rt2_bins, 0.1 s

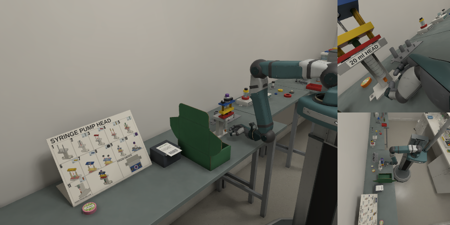R 194 -470 41, 73 -61 -29, -64 -77 0, 9, tips 18 30 106, 18 64 108, 6 43 73. Base. Camera 1110 591 763, -41 -82 -39, -89 46 -4

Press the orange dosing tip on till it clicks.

0 126 129 129 128 128 128 231 128 128 128 128 128 128 128 128 128 128 128 128
